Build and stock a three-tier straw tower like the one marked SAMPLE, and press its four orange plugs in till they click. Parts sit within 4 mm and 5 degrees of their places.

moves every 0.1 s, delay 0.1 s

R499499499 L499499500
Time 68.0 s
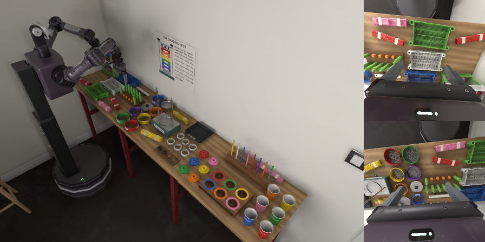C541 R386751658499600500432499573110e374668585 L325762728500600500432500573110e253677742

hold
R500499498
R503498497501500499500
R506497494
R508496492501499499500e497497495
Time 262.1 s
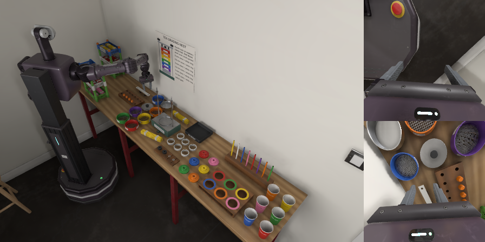C541 R428798691500600500410500456046e415704622 L215928644500600500403500523110e211783651

B467463517
B464459519
B461455521
B459453522
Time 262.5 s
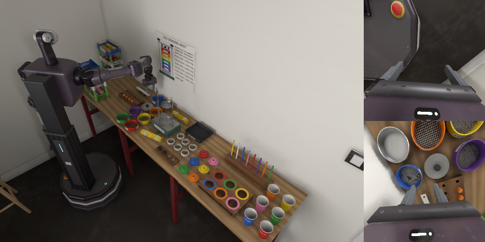C541 R436798681500600500413500451046e427704612 L226928623500600500402500518110e222783630

B457451523
B455449524
R499499499 B454447525
B453446525
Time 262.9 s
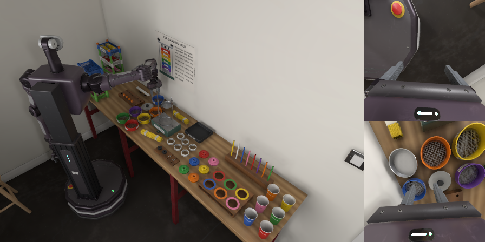C541 R448798669500600500416500445046e443704599 L242928595500600500401500511110e237783602

B453446525
B453446525
B453447525
B455448524
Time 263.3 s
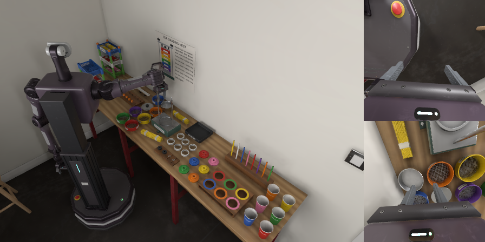C541 R461798656500600500421500439046e462704586 L262928567500600500400500503110e257783573

B456450523
B458452523
B460455522
B463458520
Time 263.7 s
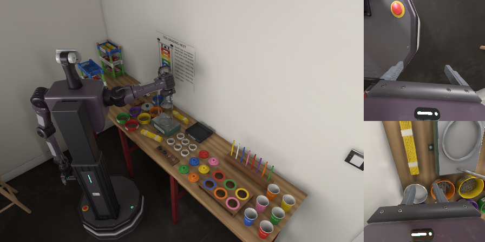C541 R475798645500600500425500433046e480704576 L282928542500600500400500496110e277783548

B465461518
B469465516
B473469515
B477473513
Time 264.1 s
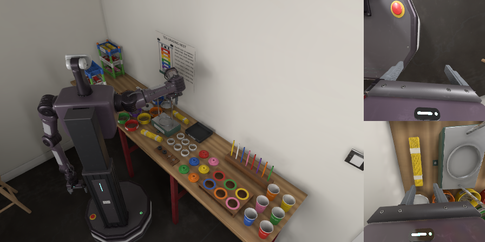C541 R486798637500600500429500429046e495704568 L300928523500600500400500490110e294783529

B480478510
B485483508
B489488506
B494494503
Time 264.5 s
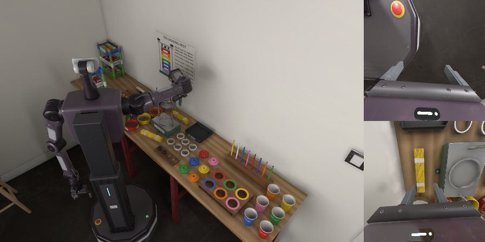C541 R493798633500600500432500427046e504704565 L310928513500600500401500487110e304783518

hold
hold
hold
hold
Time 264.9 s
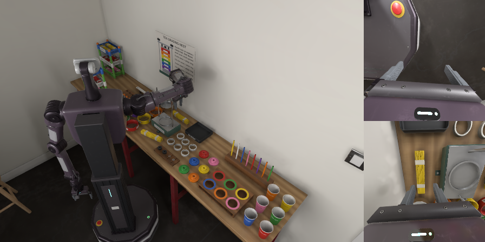C541 R493798632500600500432500427046e506704564 L312928511500600500401500486110e306783517

hold
hold
hold
hold
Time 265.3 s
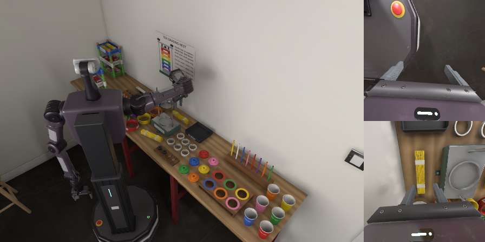C541 R494798632500600500432500427046e506704564 L312928511500600500401500486110e306783517

hold
R499499499
hold
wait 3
R500508499
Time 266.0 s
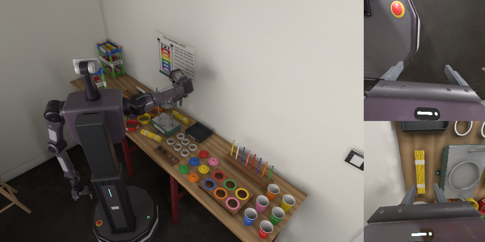C541 R494798632500600500432500427046e506704564 L312928511500600500401500486110e306783517

R502520500500501500500
R507534502500504500500e496513510
R510543504500505500500e494521514
R508542502500504500500
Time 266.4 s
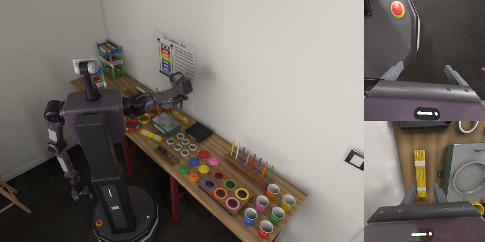C541 R495807633500600500430500429046e505707566 L312928511500600500401500486110e306783517

R503534501
R500522500501501499500
R499513499
R500505499
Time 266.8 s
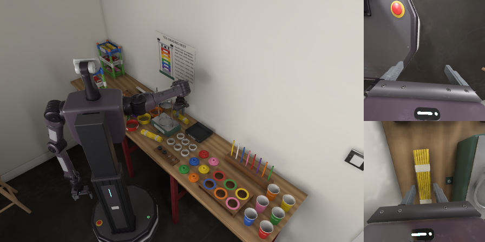C541 R497823634500600499427500431046e502713571 L312928511500600500401500486110e306783517

hold
R499499499
R499499499500500500488
hold
hold
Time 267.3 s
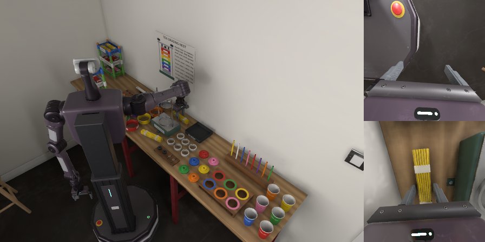C541 R498824634500600500427500432046e501714571 L312928511500600500401500486110e306783517

hold
hold
R499498499500500500497
hold
R499499499
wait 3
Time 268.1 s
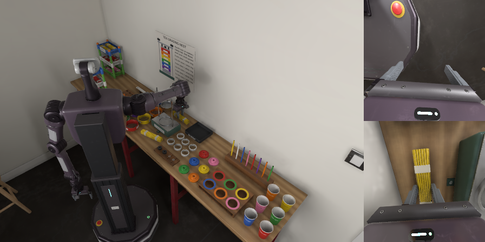C541 R498824634500600500427500431035e501714571 L312928511500600500401500486110e306783517

R499489499
R499477499
R499461499501500500500
R498450499
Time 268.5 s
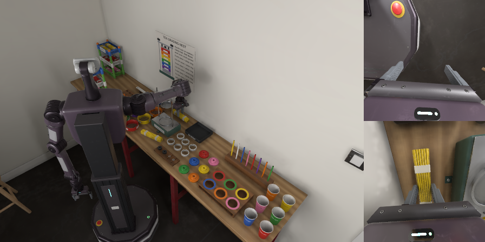C541 R498818634500600500427500432035e503713570 L312928511500600500401500486110e306783517

R492446504500499500500
R483448511499497500500e495482506
R472454517499496500500
R465459520500495500500
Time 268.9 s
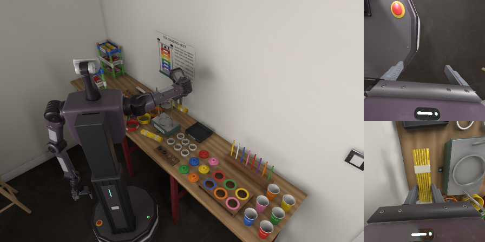C541 R493795637500600500429500430035e504706567 L312928511500600500401500486110e306783517

R459465518500494500500e481482523
R457468517500493500500e477477524
R454470514500491500500e475474522
R452472511500491500500e474478521
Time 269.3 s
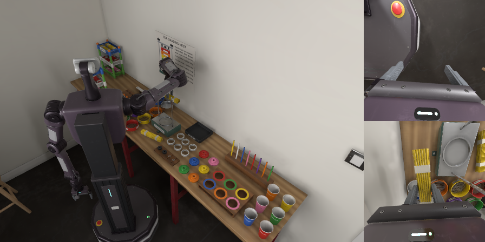C541 R475781646500600500436500423035e497698575 L312928511500600500401500486110e306783517

R449474508500490500500e473478518
R448476505500490500500e472478516
R448476501500489500500e472477513
R448477497500489500500e473478510
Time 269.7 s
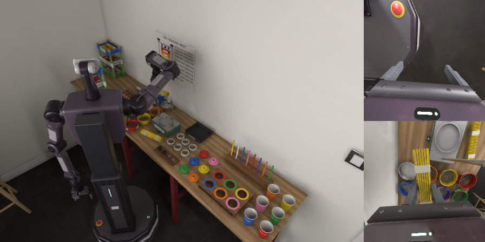C541 R452770649500600500449500414035e485688582 L312928511500600500401500486110e305783517

R448478493500489500500e472477507
R449479489500489500500e473479506
R449480485500489500500e476483504
R449480483500489501500e474481502
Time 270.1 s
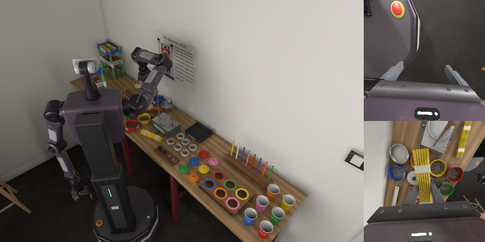C541 R430760645501600500464500407035e474678585 L312928511500600500401500486110e306783516

R450481481500489501500e473482501
R451482478500490500500e474484500
R451484476500490500500e472482498
R451484475500491500500e471483497
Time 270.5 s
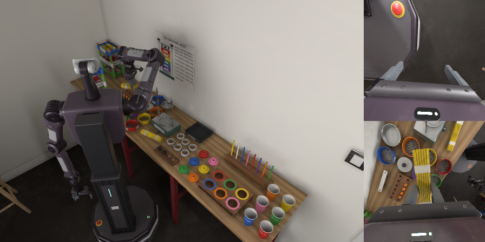C541 R408753636501600500480500402035e463670585 L312928511500600500401500486110e306783517

R452485474500491500500e472488498
R453486473500492501500e473492499
R453487473500492501500e470489496
R453487473500493501500e466487493
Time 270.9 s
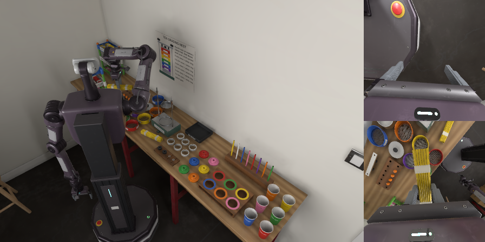C541 R386746625500600500493500400035e451664584 L312928511500600500401500486110e305783517

R453488473500494500500e465490493
R455490474500495500500e465495496
R462493479500496500500e470499497
R470494484500497501500e475500497
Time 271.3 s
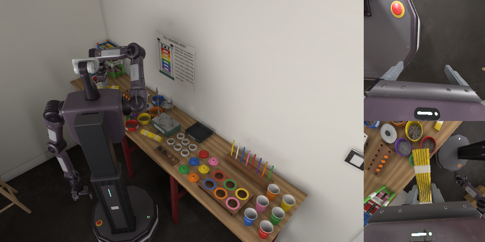C541 R366742613501600501502501400035e436659581 L312928511500600500401500486110e306783516

R480496489e483501497
R488497493500499501500
hold
hold
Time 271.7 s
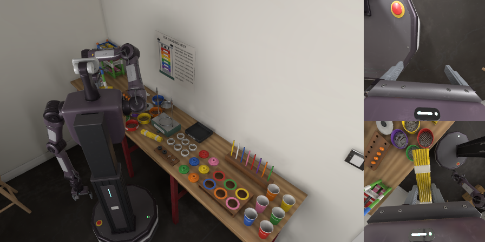C541 R358741609500600500504500400035e428659579 L312928511500600500401500486110e305783517

hold
hold
hold
R502500499
R503500500
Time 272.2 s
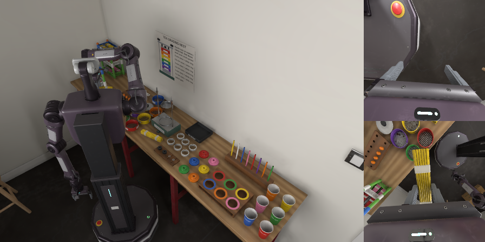C541 R358741609500600500504500400035e428659579 L312928511500600500401500486110e305783517

hold
hold
hold
hold
B501503498
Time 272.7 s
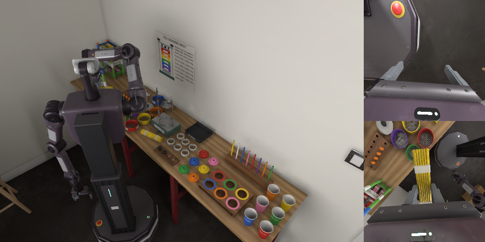C541 R358741610500600500504500400035e428659579 L312928511500600500401500486110e305783517

B503508494
B506514490
B508519486
B511523482
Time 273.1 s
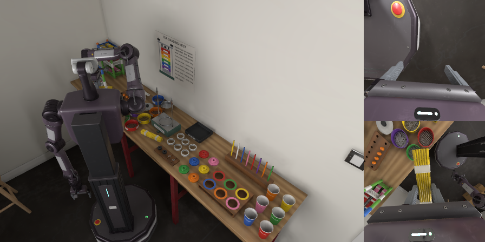C541 R357741611500600500502500400035e426659579 L308928514500600500401500489110e302783519

B513528479
B514532475
B516537472
B518541469
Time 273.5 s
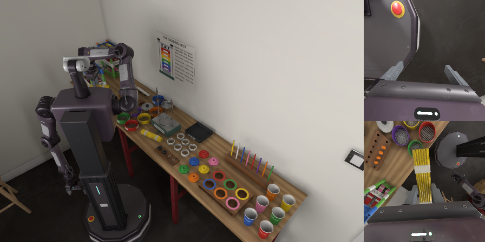C541 R351741618500600500495500400035e419659581 L295928524500600500400500496110e291783528

B520544466
B522548463
B524551460
B526554458
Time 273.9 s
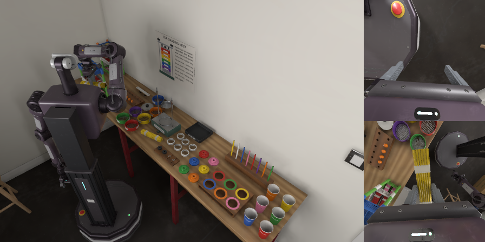C541 R342741627500600500484500401035e406659583 L277928540500600500400500506110e274783544

B527556456
B527558455
B528560454
B529562453
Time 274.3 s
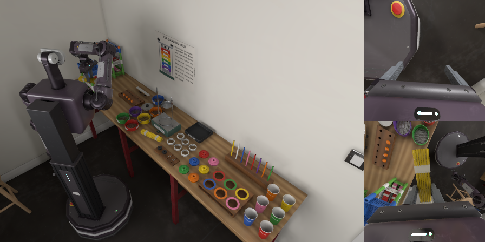C541 R333741642500600500471500404035e391659589 L257928564500600500402500520110e255783568

B530562452
B530563451
B530563451
B529562451
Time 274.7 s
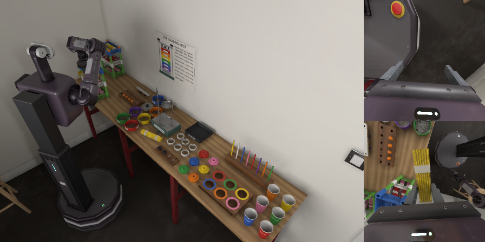C541 R325741658500600500457500410035e375659597 L238928592500600500406500534110e237783596

B529561452
R501499497 B528560453
B528560454
B527558456
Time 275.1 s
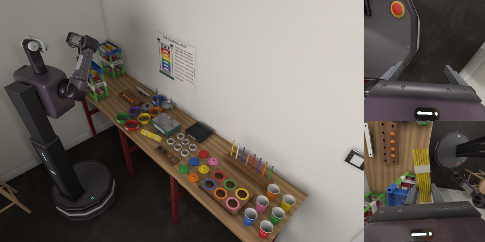C541 R321741675500600500444500417035e362659608 L225928623500600500412500547110e225783627

B526555457
B525552459
B523549462
B521546465
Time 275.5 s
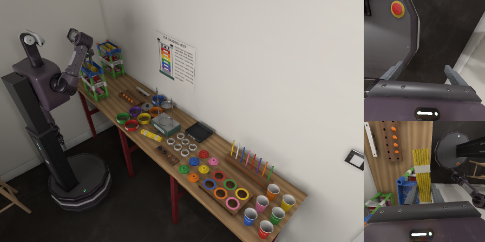C541 R318741691500600500434500425035e350659619 L217928651500600500419500558110e217783657

B519542467
B517538470
B515534474
B513530477
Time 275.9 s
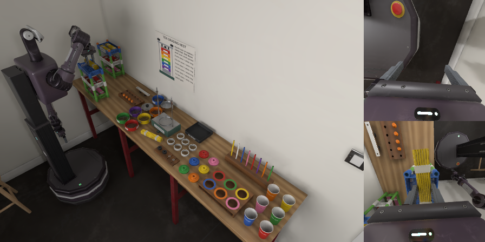C541 R318741702500600500427500431035e343659628 L213928673500600500425500566110e214783679

B511526481
B509521484
B507515488
B504510492
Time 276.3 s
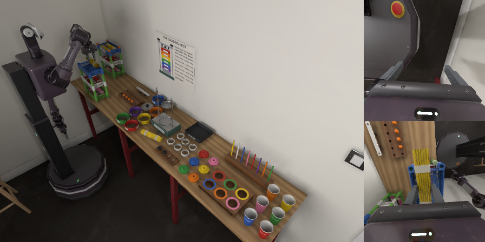C541 R318741710500600500423500436035e338659634 L212928686500600500429500570110e213783693

B502505496
hold
hold
hold
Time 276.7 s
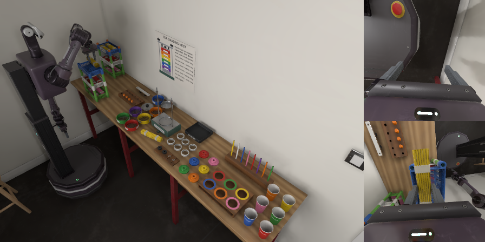C541 R319741710500600500423500436035e337659636 L212928688500600500429500571110e213783697

hold
hold
hold
hold
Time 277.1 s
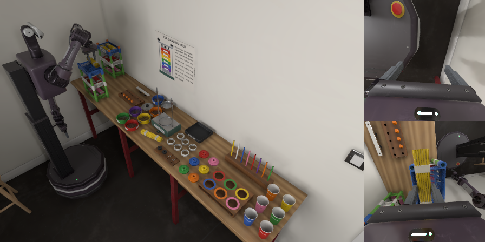C541 R319741710500600500423500436035e337659636 L212928688500600500429500571110e213783697

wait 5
R500499498
hold
hold
hold
R497503504
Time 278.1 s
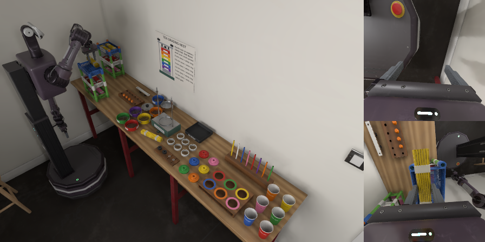C541 R319741710500600500423500436035e337659636 L212928688500600500429500571110e213783697

R492507511
R487513520
R484518526500499500500
R485519524
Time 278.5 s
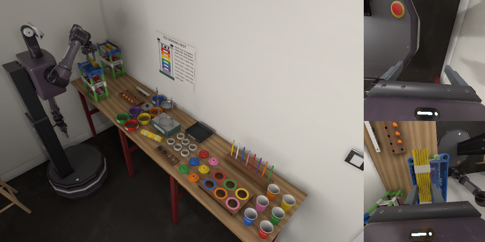C541 R315745717500600500423500436035e334662641 L212928688500600500429500571110e213783697

R488517518
R494517510
R498518503
R501520500
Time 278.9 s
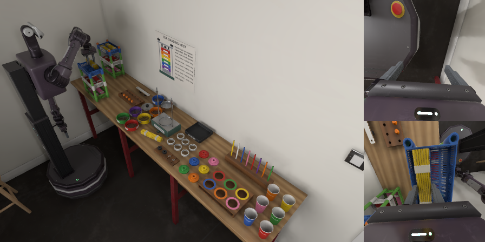C541 R310754725500600500423500436035e328668650 L212928688500600500429500571110e213783697

R502521500
R501517500
R501510500
R500504499
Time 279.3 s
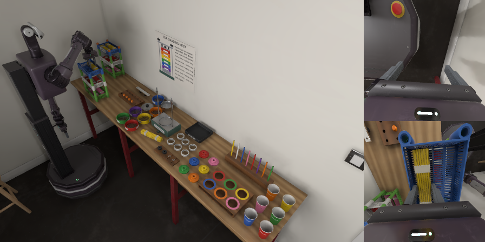C541 R311762725500600500423500436035e330672653 L212928688500600500429500571110e213783697

hold
R500499498
hold
R500499498500500500503
hold
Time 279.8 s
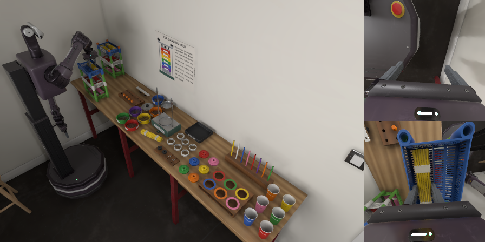C541 R311762725500600500423500436035e331673653 L212928688500600500429500571110e213783697

hold
hold
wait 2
R500491499e496495498
R501482497e495490495
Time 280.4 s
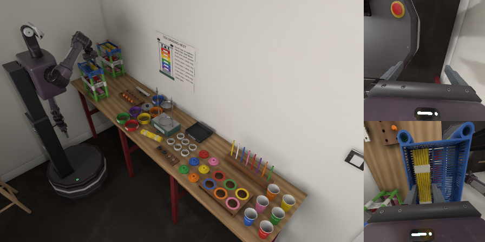C541 R311762725500600500423500436038e330673653 L212928688500600500429500571110e213783697

R506475491e501486489
R514474483500499500500e509484482
R525482471500498500500e521485474
R533493462500497500508e531489468
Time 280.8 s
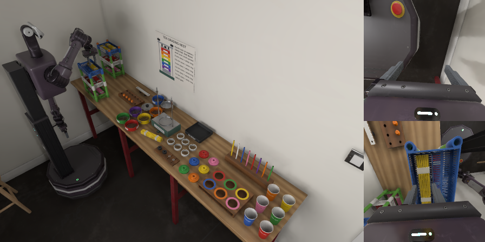C541 R314753722500600500424500435038e332667648 L212928688500600500429500571110e213783696

R537501459500497501500e533493465
R537505458500497500500
R535508459500498500500
R535509459500498500500
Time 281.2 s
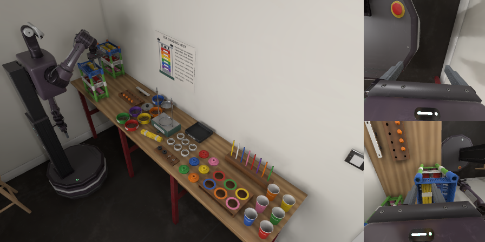C541 R329753706500600501427500432038e346663632 L212928688500600500429500571110e213783697

R535510459499497500500e521501465
R535511460499497500500e517501466
R535513460500498500500e516504466
R535514460500498499500e517508465
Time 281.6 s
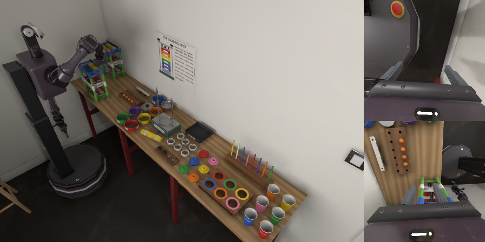C541 R345757689499600500429500429046e356664616 L212928688500600500429500571110e213783697

R535514460500497499500e520516465
R535514460500497500500
R534515460499498500500e515520465
R534515461499498500500e513522466
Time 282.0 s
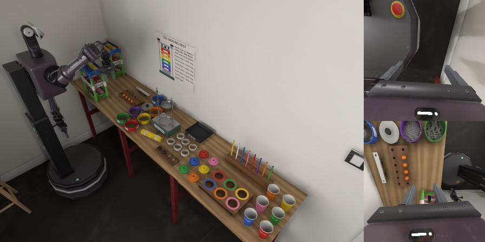C541 R361764672500600501432500427046e365669600 L212928688500600500429500571110e213783696

R534515461500497500500
R534515461500497499500
R534515461500498499500
R534516462499498499500e504523471
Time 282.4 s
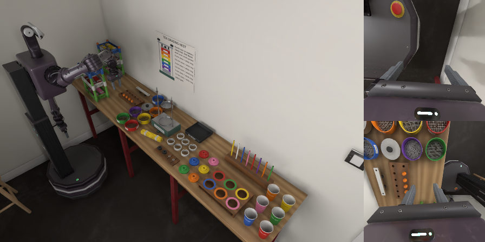C541 R377771655499600501435500424046e369678584 L212928688500600500429500571110e213783697

R534517461499498500500
R534517462500497500500e501525474
R534516462500497499500e499523476
R533516461499498499500e498522480
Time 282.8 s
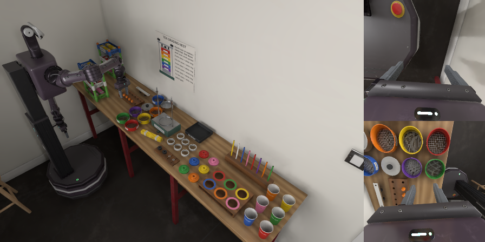C541 R393778639499600501438500422046e370689571 L212928688500600500429500571110e213783696

R533516462500498499500e497520482
R533517463500497500500e498519486
R533517463e499516491
R533518462499498499500e499515493
